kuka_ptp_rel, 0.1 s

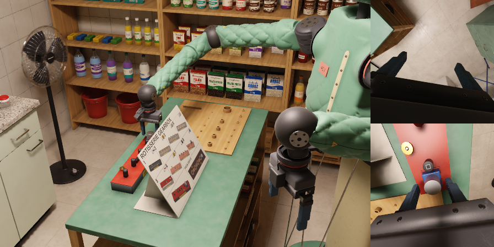R joints 66 63 -84 95 -103 75 -19, 758 -470 98, 0 0 -100, 79 -61 0, 60. L joints 116 76 -105 102 98 -98 26, 694 581 486, 0 0 -100, 0 100 0, 110. Torso joints 888. Base. Camera 1138 1199 1135, -27 -82 -50, -94 33 -3

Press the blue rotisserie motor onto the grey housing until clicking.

R: PTP_REL {A1 1.78, A2 0.59, A3 -0.01, A4 0.97, A5 1.01, A6 1.54, A7 0.16}
R: GRIP(69.6)
L: PTP_REL {A1 0.06, A2 -0.05, A3 0.03, A4 -0.06, A5 0.04, A6 -0.09, A7 -0.01}
SET_torso({t1 -1.2})
